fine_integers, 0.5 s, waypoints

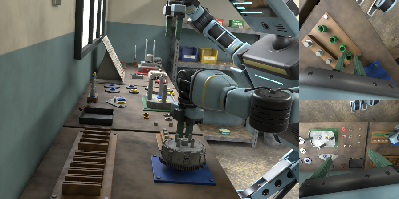R 458 -295 362, 0 0 -100, 0 100 0, 110. L 504 43 33, 0 -1 -100, -38 92 -1, 26. Base. Camera 946 1064 434, -28 -93 -24, -96 27 8
45790,-29512,36204,3,31410,0,11000,50415,4292,3325,6097,-30797,183,2586,0,0,0

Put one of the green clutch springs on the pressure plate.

45794,-29518,36199,3,31411,3,11000,50416,4287,3328,6185,-30781,181,0,1,3,1
